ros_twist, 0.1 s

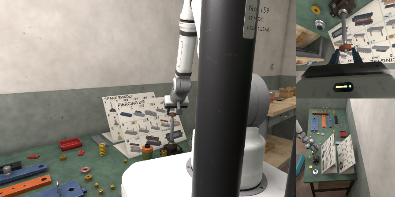R 582 -152 226, 68 -19 -71, 28 96 0, 39. Base. Camera -225 290 462, 92 -35 -18, -35 -94 0

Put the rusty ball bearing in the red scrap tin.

twist: {linear: {x: 0.002, y: 0.012, z: 0.083}, angular: {x: 0.00, y: 0.02, z: 0.04}}
gripper: {position: 0.001}
cmd_vel: {linear: {x: 0.000, y: 0.000}, angular: {z: 0.00}}
